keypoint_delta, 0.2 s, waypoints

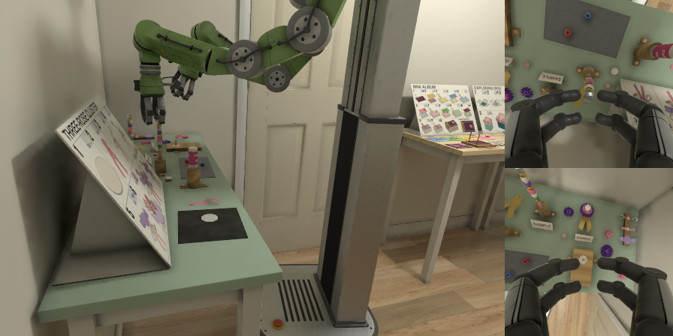R -282 163 1260, -42 91 4, -40 -22 89, 22, tips 18 -19 131, 18 19 131, -18 19 131, -18 -19 130. L -300 216 988, 0 100 -1, 46 0 -89, 20, tips 18 18 131, 18 -18 130, -18 -17 130, -18 17 130. Base. Camera 378, 1 33 94, 100 -4 0

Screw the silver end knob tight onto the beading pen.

R500500500t500500500i500500500m500500500r500501500 L505500494519500510482500489t500500500i500500500m500501500r500499500
